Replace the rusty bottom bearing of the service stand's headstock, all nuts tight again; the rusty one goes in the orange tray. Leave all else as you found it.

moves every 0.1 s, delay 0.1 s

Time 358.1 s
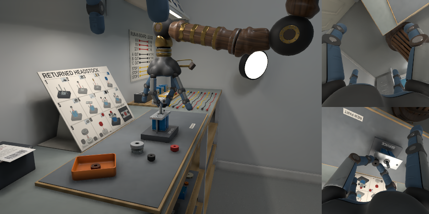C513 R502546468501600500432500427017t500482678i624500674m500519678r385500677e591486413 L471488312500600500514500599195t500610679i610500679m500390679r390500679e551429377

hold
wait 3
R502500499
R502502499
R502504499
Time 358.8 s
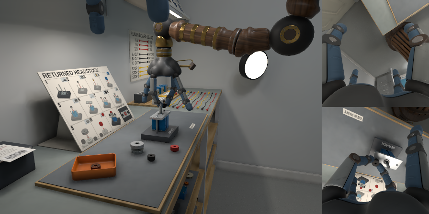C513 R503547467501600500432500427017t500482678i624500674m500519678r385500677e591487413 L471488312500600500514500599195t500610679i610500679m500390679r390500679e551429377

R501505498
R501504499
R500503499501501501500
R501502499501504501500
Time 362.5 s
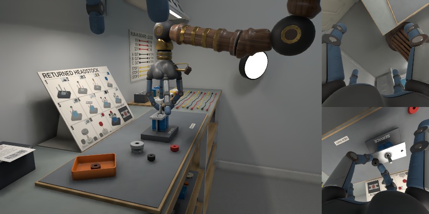C513 R503549467500600500401500483027t500477679i637500666m501523679r360500662e591487413 L471488312500600500514500599195t500610679i610500679m500390679r390500679e551429377

R500498498501454500500i505500496m499501500
R500499498501470500500i505500496
R501499499500489500500i505500496m500501500
Ri504500496
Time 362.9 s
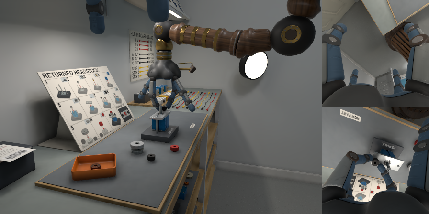C513 R502549467500600500430500428027t500477679i642500662m500523679r355500658e591487413 L471488312500600500514500599195t500610679i610500679m500390679r390500679e551429377

hold
Rt500501500i503500497m500498500
Rt500504500m500495500
Rt500504500m500495500
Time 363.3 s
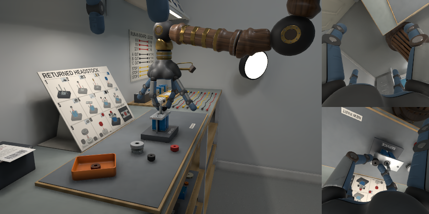C513 R502549467500600500431500427027t500477679i642500661m500524679r354500657e591487413 L471488312500600500514500599195t500610679i610500679m500390679r390500679e551429377

R501499499500501500500t500505500m500494500
R501499499500502500500t500501500m500499499
R501499499500504500500t500503498i503500497m500494496r501500502
R501499499500508500500t500507496i499500500m500488493r505500504
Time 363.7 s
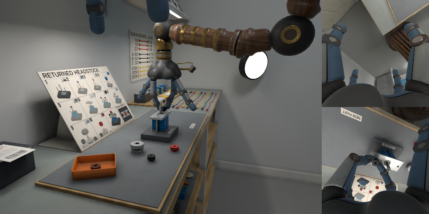C513 R502549467501600500430500428020t500480679i642500661m500520680r354500657e591487413 L471488312500600500514500599195t500610679i610500679m500390679r390500679e551429377

R501499499501522500500t500509494i495500504m500484491r508500506
R501499498501538500500t500509495i494500505m499485492r508500506
R501498498500545500500i495500504r508500506
R501498499500547500500i496500502r508500505
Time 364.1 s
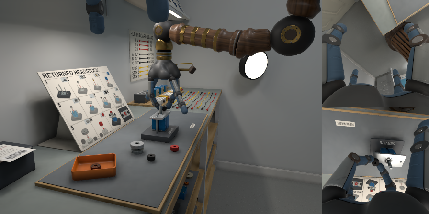C513 R502549467501600500410501456018t500481678i634500667m501519678r362500663e591487413 L471488312500600500514500599195t500610679i610500679m500390679r390500679e551429377

R501499499500547500500i497500502r508500505
R501498499500547501500i497500502r508500505
R501498499500547501500i494500504r507500504
R501498499500547500500i496500502r507500504
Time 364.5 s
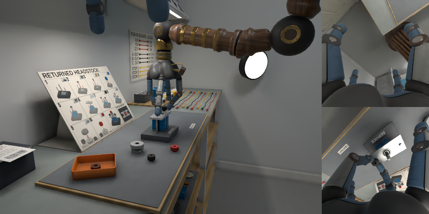C513 R502549467500600500404500527018t500481678i630500670m500519678r371500670e591487413 L471488312500600500514500599195t500610679i610500679m500390679r390500679e551429377

R501498499500547500500r507500504
R501499499500547500500i498500501
R501499499500547500500i495500502r506500503
R501498499500545500500
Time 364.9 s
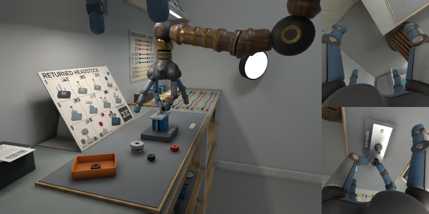C513 R502549467500600500446501584018t500481678i626500673m500518678r380500674e591487413 L471488312500600500514500599195t500610679i610500679m500390679r390500679e551429377

R501498499500530500500i496500502r504500502
R501498499500511501500i495500502
hold
hold
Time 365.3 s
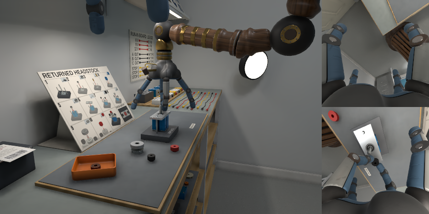C513 R502549467500600499488501599018t500481678i620500675m500518678r384500676e591487413 L471488312500600500514500599195t500610679i610500679m500390679r390500679e551429377

Rt500506497m500492496
R501499498500499500500t500501499i502500499m500499499
R501499498500496500500t500499500m500501500
R501498499500490500500t500498500m500501500
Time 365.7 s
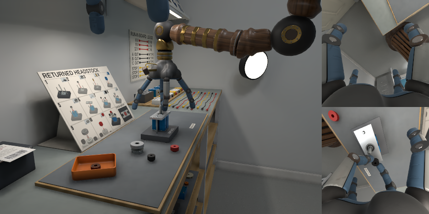C513 R503549467500600499488501599019t500481678i616500676m500519678r385500677e591487413 L471488312500600500514500599195t500610679i610500679m500390679r390500679e551429377

R501498499501475500500t500498500m500501500
R501499499501460500500t500498500m500502500
R501500499500453500500t500499500
R501499499500453500500
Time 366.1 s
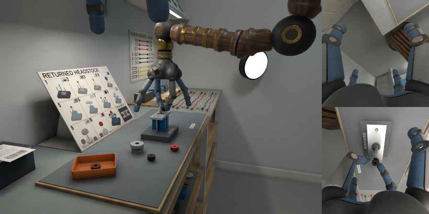C513 R503549467500600500445500583024t500478678i618500676m500521679r385500677e592487412 L471488312500600500514500599195t500610679i610500679m500390679r390500679e551429377

R501499499500453500500i502500499r498500499
R501499499500453500500t500499500i513500493m500501500r485500492
R500499499500453500500i517500490r479500489
R500499498501453500500i516500490m500501500r480500488
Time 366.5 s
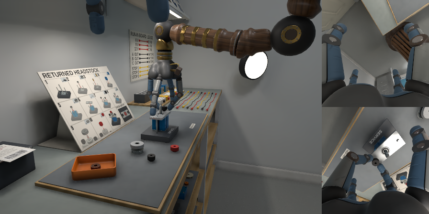C513 R503549467500600499403500525026t500477678i626500672m500523679r376500673e591487413 L471488312500600500514500599195t500610679i610500679m500390679r390500679e551429377

R501499498501453500500i513500491m500501500r485500489
R502499499500453500500i510500492r494500495
R501498499500453500500i508500494r491500492
R501498499501456500500r495500496
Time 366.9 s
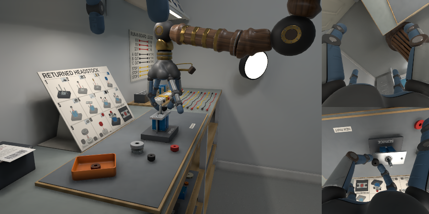C513 R503549467500600499411500454027t500477678i642500661m500523679r360500663e591487413 L471488312500600500514500599195t500610679i610500679m500390679r390500679e551429377

R501499499501473500500i502500498r495500496
hold
Ri502500498
Ri503500497r498500498
